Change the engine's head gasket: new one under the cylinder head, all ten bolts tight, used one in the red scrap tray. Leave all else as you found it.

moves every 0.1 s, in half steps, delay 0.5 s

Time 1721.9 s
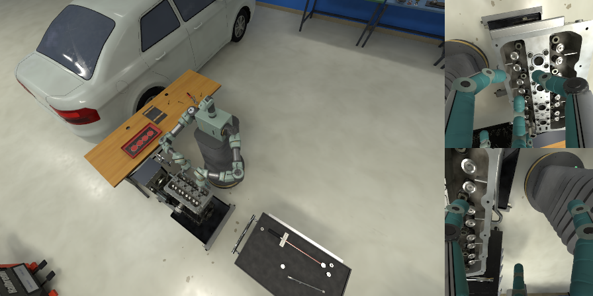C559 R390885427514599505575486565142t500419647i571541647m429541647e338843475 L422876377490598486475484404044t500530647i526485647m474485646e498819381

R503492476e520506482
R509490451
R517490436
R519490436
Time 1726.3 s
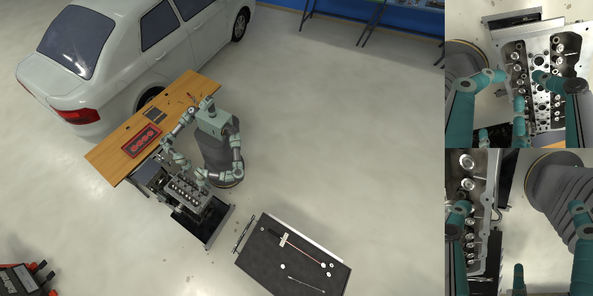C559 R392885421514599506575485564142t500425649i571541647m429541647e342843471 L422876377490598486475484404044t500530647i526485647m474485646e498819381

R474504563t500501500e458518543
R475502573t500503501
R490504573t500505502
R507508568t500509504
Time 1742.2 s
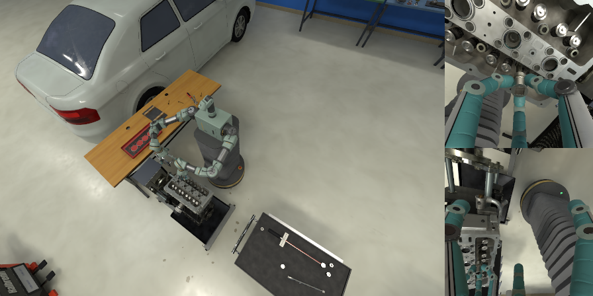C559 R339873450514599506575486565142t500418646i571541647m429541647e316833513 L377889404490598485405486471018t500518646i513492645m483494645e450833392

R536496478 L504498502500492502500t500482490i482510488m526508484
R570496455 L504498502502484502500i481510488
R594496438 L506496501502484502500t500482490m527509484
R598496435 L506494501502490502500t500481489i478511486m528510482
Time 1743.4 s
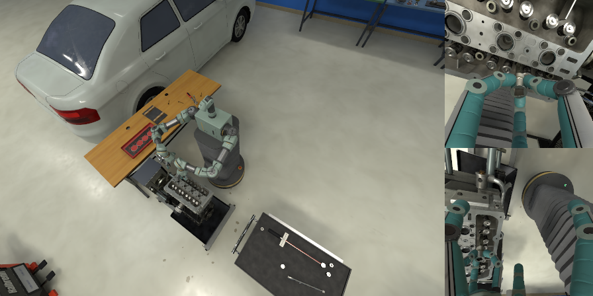C559 R356873438514599506575486565142t500418646i571541647m429541647e321832498 L377886405490599486404487475016t500514645i516496645m486490645e450831392

L504492504512396515500t500485491i475505486m524516483e500476498
L506494499512390515500
L525496487509412513500t500485492i475505487m524515484
L545496471505436510500t500485492i474505486m524515483
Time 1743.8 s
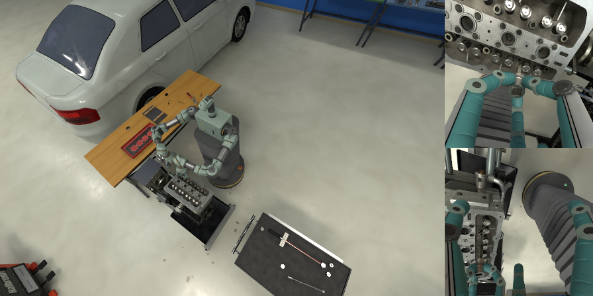C559 R356873438514599506575486565142t500418646i571541647m429541647e321832498 L378877406490598485405486473017t500514645i516495645m486489645e450825391

L562498459505454508500t500484491i473505485m526516481
L568496457505460506500m525516482
L568498457505462506500t500485492i474505486m526515482
L562496461503464506500
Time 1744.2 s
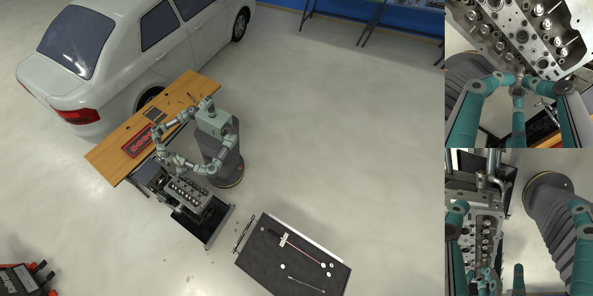C559 R356873438514599506575486565142t500418646i571541647m429541647e321832498 L378876406490599486436483425016t500514645i515494645m485490645e450819391

L543500473502476504500
L523504488
L506504497
hold
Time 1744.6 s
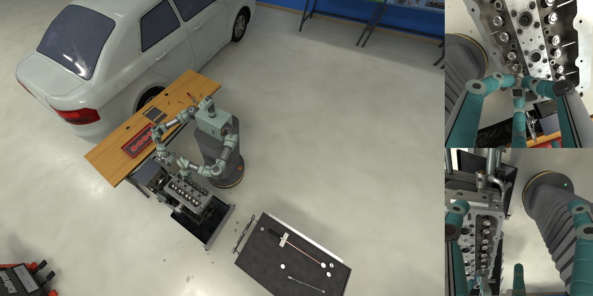C559 R356873438514599506575486565142t500418646i571541647m429541647e321832498 L389876398490598486465483408016t500514645i514492645m483492645e463816386

hold
Lt499486493i476506487m528513482
hold
hold
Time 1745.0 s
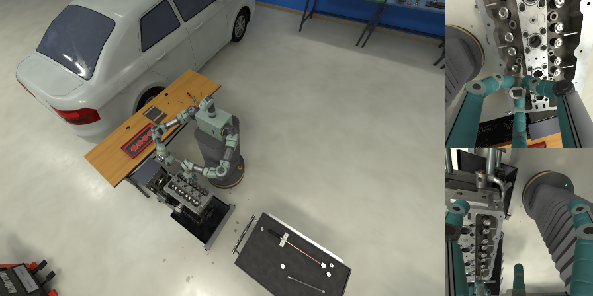C559 R356873438514599506575486565142t500418646i571541647m429541647e321832498 L395876395490598486475484405016t500514645i513492645m483492645e468816384

Lt499487493i477505487m528513482
Lt499488493m527512482
R504496500 Lt499489494i478504488m527512483
Lt499489494
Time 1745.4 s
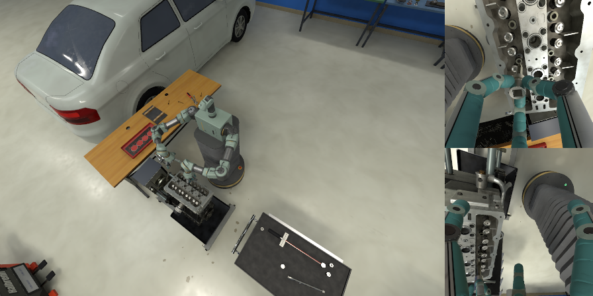C559 R356873438514599506575486565142t500418646i571541647m429541647e321832498 L395877395490598486475484405016t500514645i513492645m483492645e468816384

Lt499489494
Lt499489495
R502498502
Lt499490495i478504489
L502500500500504498500
L502504498502516496500t499491495i480503490m526511484
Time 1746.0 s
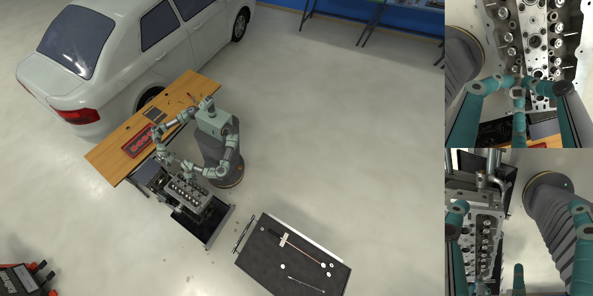C559 R356873438514599506575486565142t500418646i571541647m429541647e321832497 L394877395490598486475484405017t500514645i513492645m483491645e468816384

L501510494503526494500t499492495i480502490m525510484
L499512494503532494500t499492496
L499512494503526494500t499492496
L500512496502516496500t499490495i478504488m528512481
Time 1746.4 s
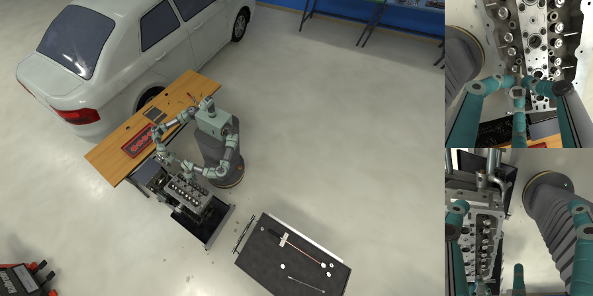C559 R356873438514599506575486565142t500418646i571541647m429541647e321832497 L395877395490598486475484405017t500514645i513492645m483491645e468816384

Lt499489495i477504488m529512481
L502504500t499489495m528512481
Lt499490495
Lt499490495
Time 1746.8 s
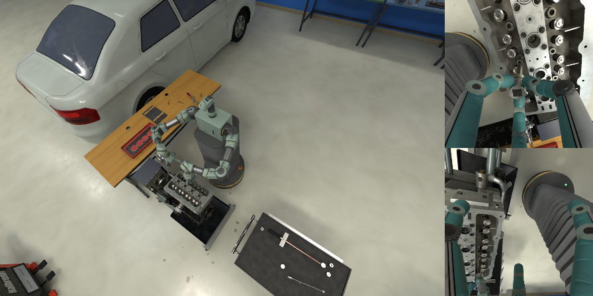C559 R356873438514599506575486565142t500418646i571541647m429541647e321832497 L394878394492599488463486408017t500514645i514492645m483491645e468819384

Lt499491495i478503489m528511482
Lt499492495m527511482
L500498504498500500500t499492496i479502490m527511483
L500500504496500498500t499492496i479503489m527511482
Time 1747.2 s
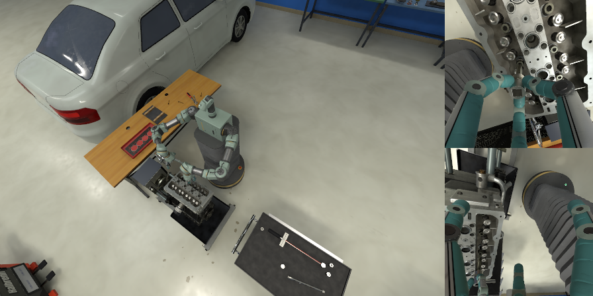C559 R356873438514599506575486565142t500418646i571541647m429541647e321832497 L394880393493599490456488411017t500514645i514492645m483491645e467821384

L498502504494500499500t499490495i477504488m529512480
L500504502t499490495
L500502502498502500500t499490495i476504487
L502502502500504500500t498490495
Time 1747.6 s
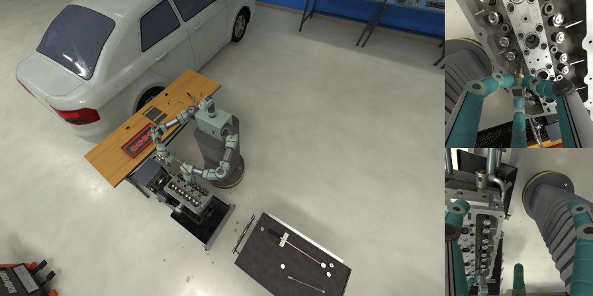C559 R356873438514599506575486565142t500418646i571541647m429541647e321832497 L394881393493599490456487411017t500514645i514492645m483491645e467821384

L502500500500508500500t498490495
L502500500498512498500t498490495
L502500502498518498500t498490495
L500502502498524496500t498490495m530512479
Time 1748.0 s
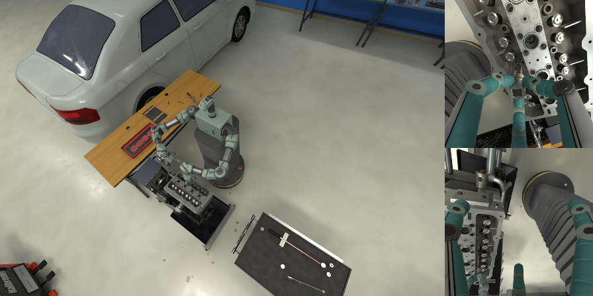C559 R356873438514599506575486565142t500418646i571541647m429541647e321832497 L394882393494599487456486411017t500514645i514492645m484491645e466821385

L500500502498528496500t498490495
L500498502495532494500t498491495
L500496502495534494500t498491495
L500496502496534496500t498491495
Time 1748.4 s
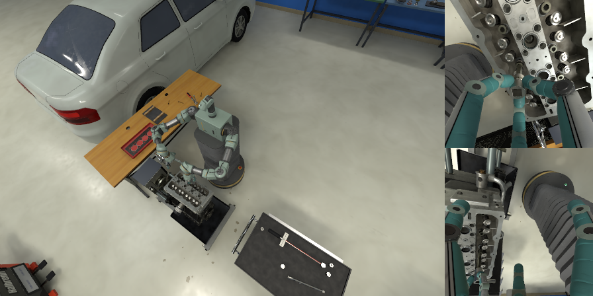C559 R356873438514599506575486565142t500418646i571541647m429541647e321832497 L394882393493599487452485414017t500514645i514492645m484491645e466821385

L502496502498534496500t498490496
L502496502498534496500t498490495i475504486m531512478
L502498502497534494500t498490495
L502500502495532494500t498490495
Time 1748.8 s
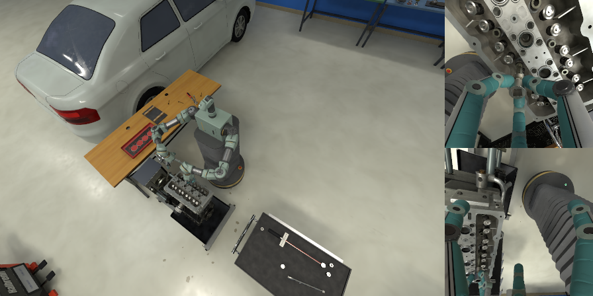C559 R356873438514599506575486565142t500418646i571541647m429541647e321832497 L393883393494599486437485423017t500514645i514492645m484491645e466823385

L502500504496528496500t498491496i476504487m531512479
L500500502498522498500t498491496
L500500502498516498500t498491495m530511479
Lt498491496i477504488m530511480
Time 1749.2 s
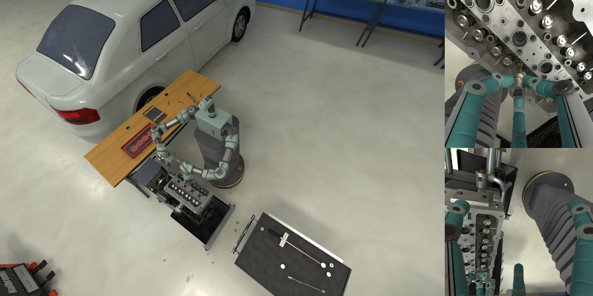C559 R356873438514599506575486565142t500418646i571541647m429541647e321832497 L393883393494599486421486440017t500514645i514492645m484491645e466824385

Lt498492496m529511480
L502496502t498492496
Lt498492496m529511481
Lt498492496
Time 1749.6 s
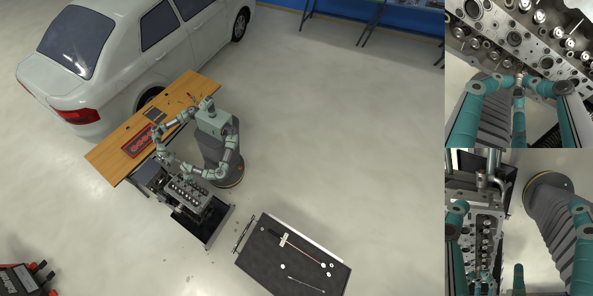C559 R356873438514599506575486565142t500418646i571541647m429541647e321832497 L393883393494599485413487452017t500514645i514492645m484491645e465825385

Lt498492496
Lt498492496i478503488
Lt498492496m529510481
Lt498492496
Lt498492496i477504488
Lt498492496
Lt498492496m529511480
Lt498492496
L502498504t499494497i482503491m522510486
L500500502500502500500t500498499i494501497m508503496
L500502502500504500500t500501500i501500500m500499500
Lt500502500i502499500m499499500
Lt500503500i502498500m498499500
Lt500504500i503498500m497498500
Lt500512501i509494501m490494501
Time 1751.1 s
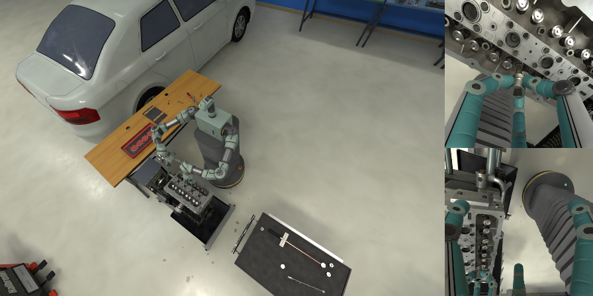C559 R356873438514599506575486565142t500418646i571541647m429541647e321832497 L393883393494599485412487454017t500514645i514492645m484491645e465826385

Lt500511501m492495501
L504494502t500509501m496497501
L507468505i503499500
R508498499 L513444507500498500500e504472498
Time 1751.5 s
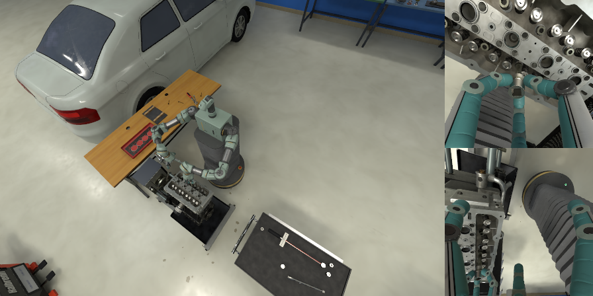C559 R356873438514599506575486565142t500418646i571541647m429541647e321832497 L393884393494599485411487456023t500517645i517490646m481489645e465826385

R539502486e519514466 L535446490502486504500e531470491
R573508470 L563468471503470506500e563484483
R602514455 L585492451505458508500
R611512448 L593496444505454508500m499500500
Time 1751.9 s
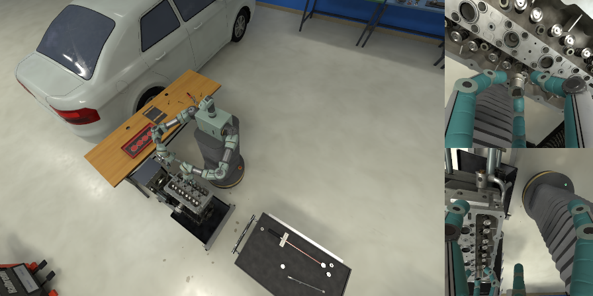C559 R356873438514599506575486565142t500418646i571541647m429541647e321832497 L393884393494599485411487456043t500528646i525485647m474485646e465826385

R611510448 L591496444505454508500
R608512453 L587498449503454508500
R606512455 L587498451503454508500
R604512455e572516424 L587498449503454510500
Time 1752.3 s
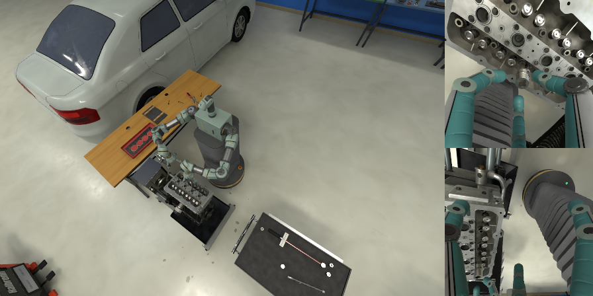C559 R361874436514599506575486565142t500418646i571541647m429541647e323833494 L397877392493599485415486449044t500530647i526485647m474485647e470821384

R606514455e577520428 L587496449505454510500
R602514455e580522433 L587496449505454510500
R582516461 L585496449505456508500
R557516470 L581496451503458508500
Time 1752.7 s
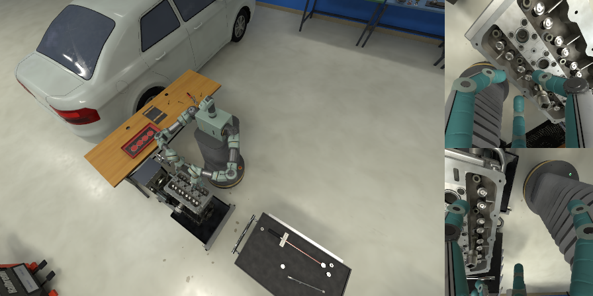C559 R380876427514599506575486565142t500418646i571541647m429541647e333834479 L413876382492599486433484428045t500530647i526485647m474485647e487821381

R541516492 L555496468502470504500
R537510506 L527496487500484502500
R532502497
R523494473
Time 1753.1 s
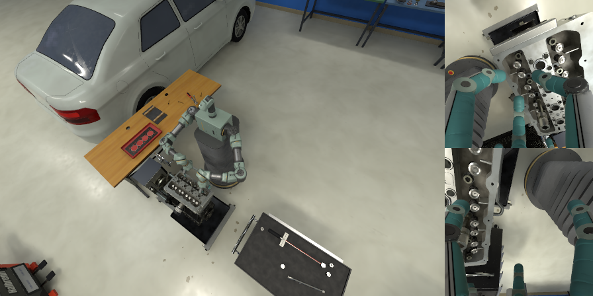C559 R398879418514599506575486565142t500418646i571541647m429541647e345837467 L428876373490599486456483412045t500530647i526485647m474485647e504821382

R519492454
R521490450
R523492449
R516492446
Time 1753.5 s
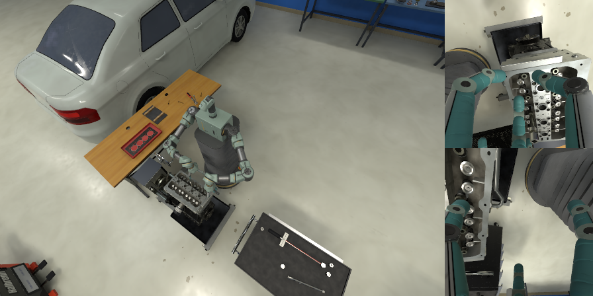C559 R407882415514599506575486565142t500418646i571541647m429541647e352839462 L439876366490598486475484404045t500530647i526485647m474485647e514821384

R493490448t500494498
R472488459
R465490492t500499500 L498496504
R473496527t500501501e474514517
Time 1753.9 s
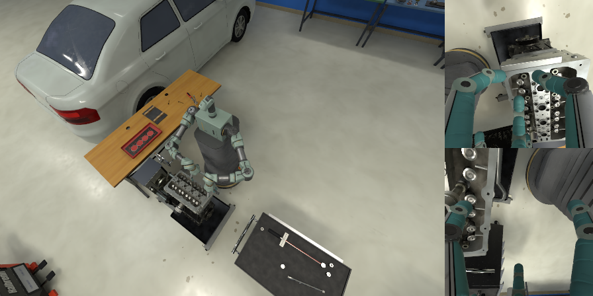C559 R412881409514599506575485564142t500422648i571541647m429541647e359838457 L439876366490598485475483404045t500530647i526485647m474485647e514821384

R479502552
R480504556t500501500
R478504557
R482506560
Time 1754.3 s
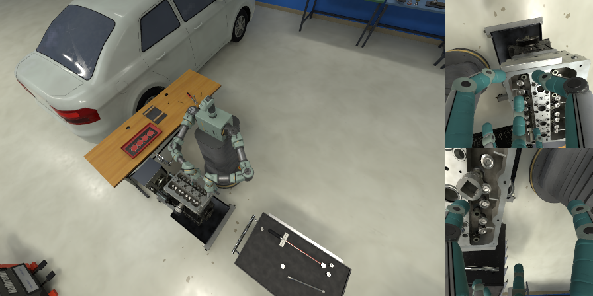C559 R412880399514599507575485565142t500417646i571541647m429541647e365836453 L439876365490598486476483404045t500530647i526485647m474485647e514821384

R504506560t500508503
R527506549t500507503
R536502516t500501501
R528498481t500499500
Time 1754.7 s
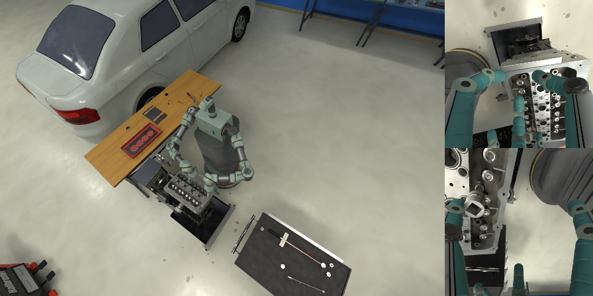C559 R407880404513599505575487565142t500413645i571541647m429541647e359838457 L439876366490598485475483405045t500530647i526485647m474485647e514821384

R521494456
R519492450
R521492450
R515490448t500495498
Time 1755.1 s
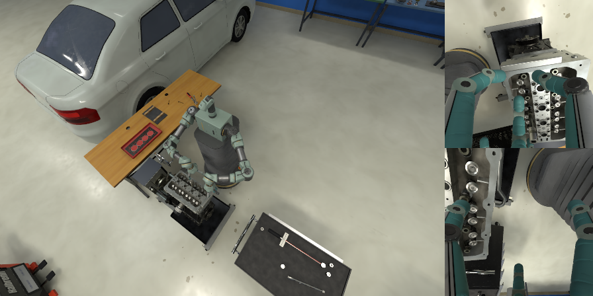C559 R407882414514599505575486565142t500419647i571541647m429541647e353839461 L439876366490598485475483405045t500530647i526485647m474485647e515821384

R495488448
R474488459
R465492492e496506502
R471498527t500501500
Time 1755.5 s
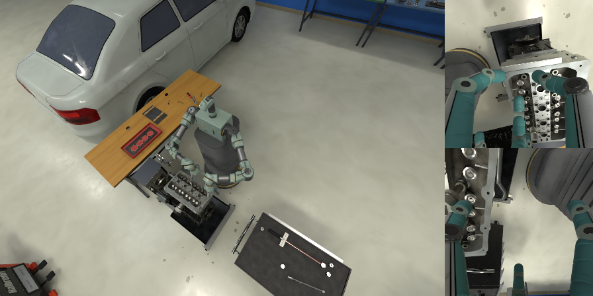C559 R412882408514599506575485564142t500422649i571541647m429541647e361838456 L439876366490598485475483404045t500530647i526485647m474485647e514821384

R479502552t500501500
R480502556
R480504556
R484506560
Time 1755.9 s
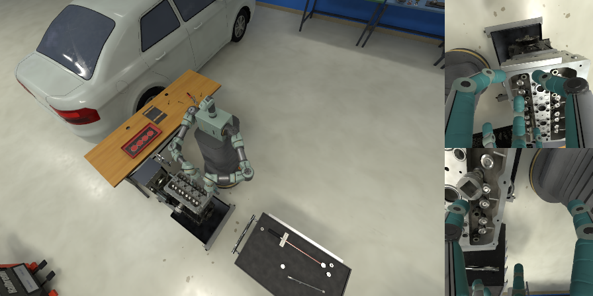C559 R411880399514599506575485565142t500417647i571541647m429541647e365836454 L439876365490598485475483404045t500530647i526485647m474485647e514821384

R504506560t500508504
R526506554t500507503
R528504535t500502501
Rt500499500
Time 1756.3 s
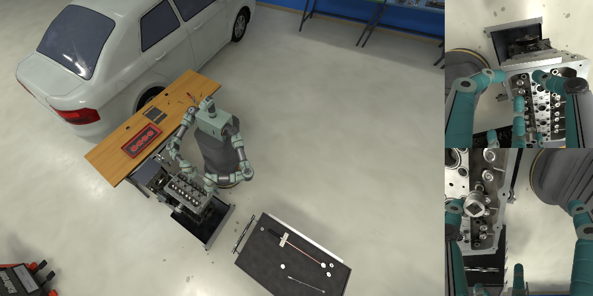C559 R407881404513599505575486565142t500414645i571541647m429541647e359838457 L439876366490598485475483405045t500530647i526485647m474485647e514821384

Rt500498499
hold
hold
hold
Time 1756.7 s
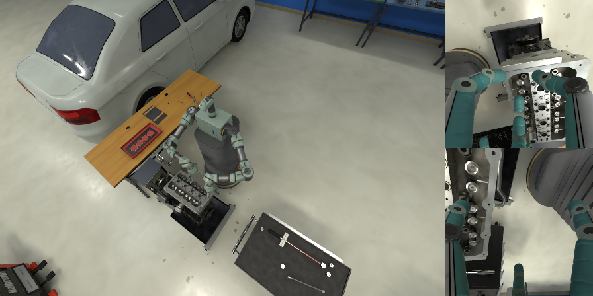C559 R407882414514599505575486565142t500419647i571541647m429541647e353839462 L439876366490598485475483405045t500530647i526485647m474485647e515821384

hold
L498496504
R498496504
hold
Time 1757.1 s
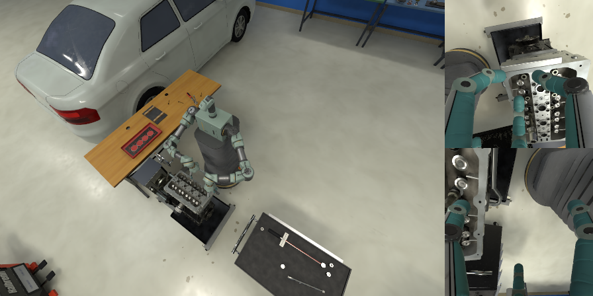C559 R409883416514599506575486565142t500418647i571541647m429541647e353839462 L439876365490598485475483404045t500530647i526485647m474485647e514821384

L498496504
hold
hold
R501494476
R505490449
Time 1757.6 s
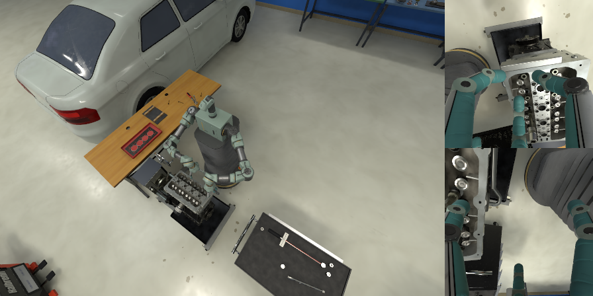C559 R409882416514599506575486565142t500418647i571541647m429541647e353839462 L439876366490598485475483405045t500530647i526485647m474485647e514821384

R513488432
R517490436
R511488432t500493498
R493490436t500487496e551498473
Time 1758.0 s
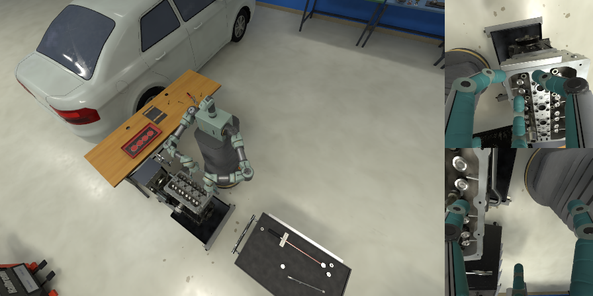C559 R409882416514599506575486565142t500418647i571541647m429541647e353839462 L438876366490598485475483404045t500530647i526485647m474485647e514821384

R480496478t500487495e512506495
R479502530t500497498
R475504565t500501500
R477502573
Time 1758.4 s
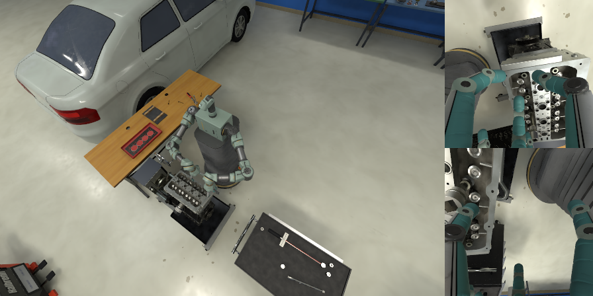C559 R412881404514599506575485564142t500427650i571541647m429541647e362837455 L439876366490598485475483405045t500530647i526485647m474485647e514821384

R492504573t500504502
R509508567t500508504
R519502524t500508504
R517496474t500502501
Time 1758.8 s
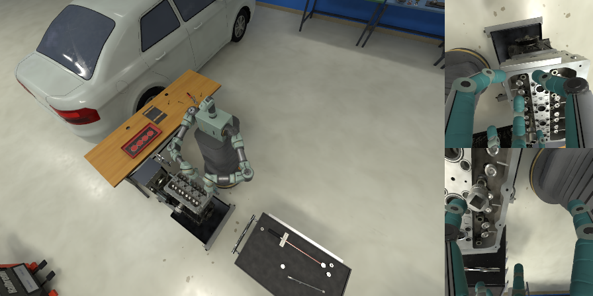C559 R409881402514599506575486565142t500416645i571541647m429541647e363837455 L438877365490598486475484404045t500530647i526485647m474485647e514821383

R518492442
R519490436t500498499
R511488434t500494497
R495490436t500488495
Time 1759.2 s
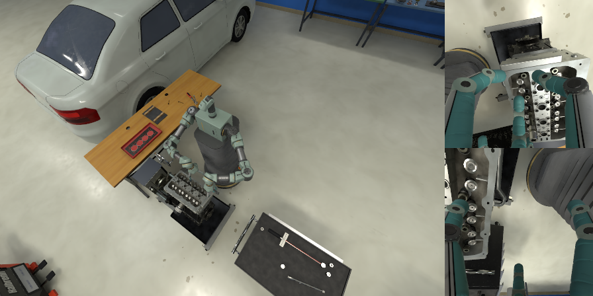C559 R407882414514599505575486565142t500418647i571541647m429541647e353839461 L438876366490598485475483405045t500530647i526485647m474485647e514821383

R482496480t500488495e514506495
R479500530t500497499
R475502565t500501501
R475502571
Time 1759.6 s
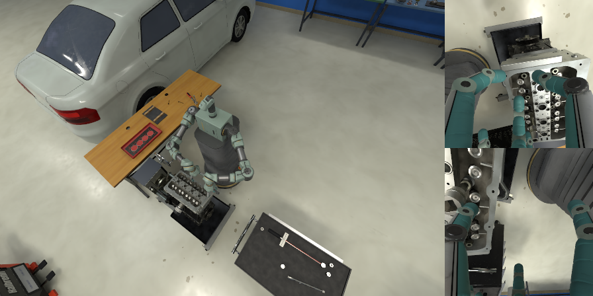C559 R412881406514599506575485564142t500428650i571541647m429541647e359838457 L439876366490598485475483405045t500530647i526485647m474485647e514821384

R489506571t500505502
R509508567t500509504
R521502526t500509504
R519496474t500502501
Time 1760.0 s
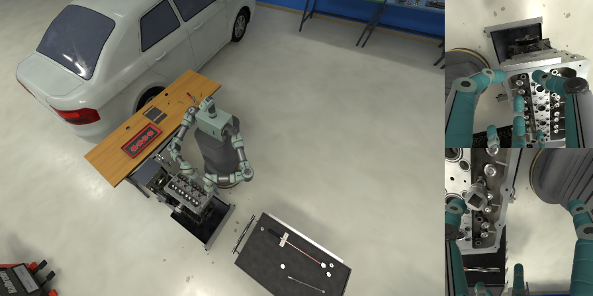C559 R409881402514599506575486565142t500415645i571541647m429541647e363838455 L438876365490598486475484404045t500530647i526485647m474485647e514821383

R520492442
R519490436t500498499
R511488434t500493497
R493490436t500487495
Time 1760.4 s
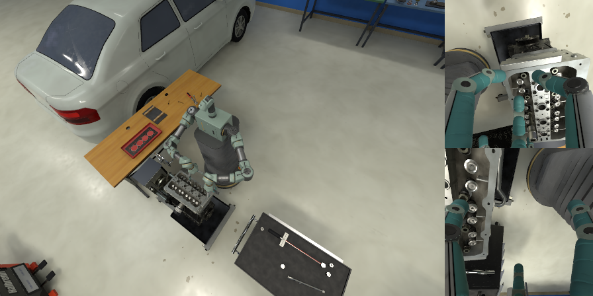C559 R408882414514599505575486565142t500419647i571541647m429541647e353839461 L438876366490598485475483405045t500530647i526485647m474485647e514821384

R480496480t500488495
R479500530t500497499e474514517
R475502565t500501501
R477502571
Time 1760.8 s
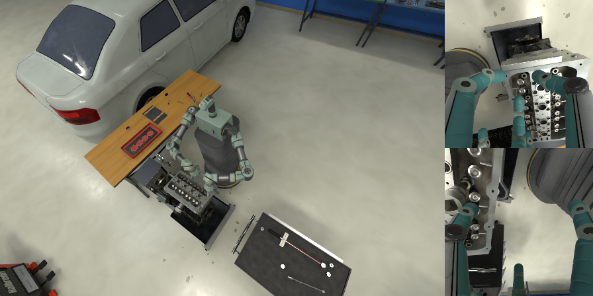C559 R412881404514599506575485564142t500426650i571541647m429541647e362837455 L439876366490598485475483405045t500530647i526485647m474485647e514821384

R489504571t500505502
R507508568t500510504
R519502524t500509503
R519496474t500502501
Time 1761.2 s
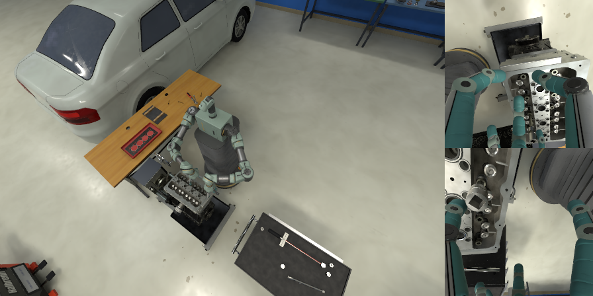C559 R409881402514599506575486565142t500415645i571541647m429541647e362837455 L438876365490598486475484404045t500530647i526485647m474485647e514821383

R520492442t500499500
R520492438
R509488435t500493498
R493488436t500488496
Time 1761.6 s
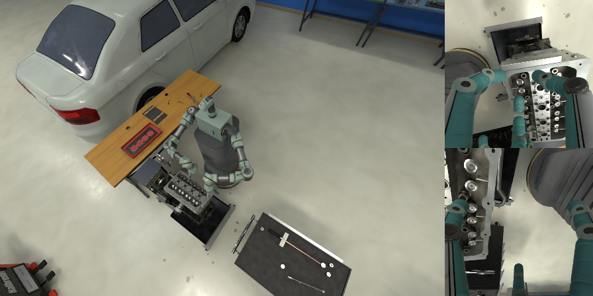C559 R408882414514599505575486565142t500419647i571541647m429541647e353840461 L438876366490598485475483405045t500530647i526485647m474485647e514821384

R482494478t500489495e514504495
R479500530t500497498
R475504565t500501500
R475502571
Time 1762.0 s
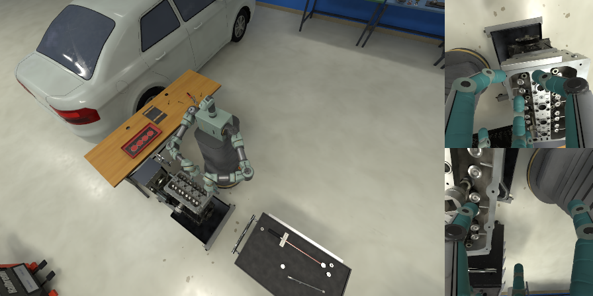C559 R412881406514599506575485564142t500427650i571541647m429541647e360838457 L439876366490598485475483405045t500530647i526485647m474485647e514821384

R489506571t500505502
R509508567t500509504
R521502526t500509504
R519494474t500502501
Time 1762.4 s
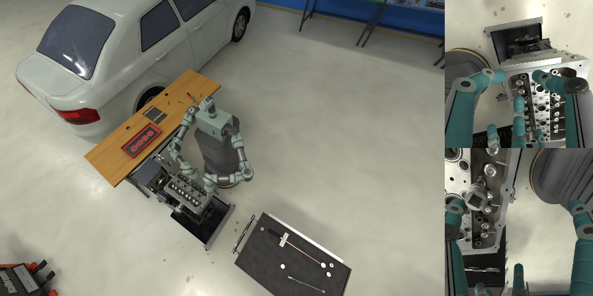C559 R409881402514599506575485565142t500416646i571541647m429541647e363838455 L438876365490598486475484404045t500530647i526485647m474485647e514821383

R520490442
R519490436t500498499
R511488432t500492497
R493490436t500487496e551496473
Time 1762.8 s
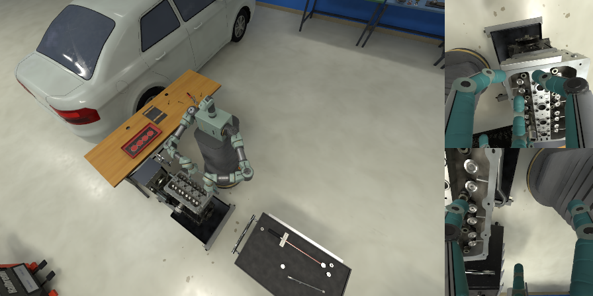C559 R408883414514599505575486565142t500419647i571541647m429541647e353840461 L438876366490598485475483405045t500530647i526485647m474485647e514821384

R480496480t500488495
R479500532t500497499
R475502565t500501500
R475502571t500503501
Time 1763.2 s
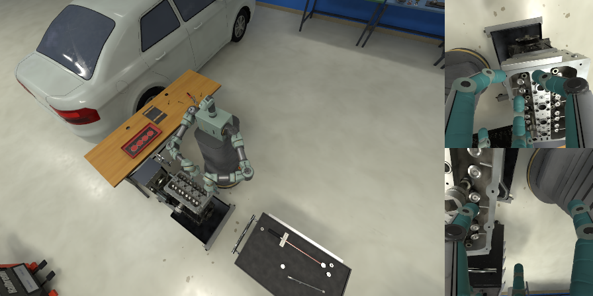C559 R412881406514599506575485564141t500428650i571541647m429541647e360838457 L439876366490598485475483405045t500530647i526485647m474485647e514821384

R489506571
R507510572t500509504
R516506553t500508504
Rt500502501
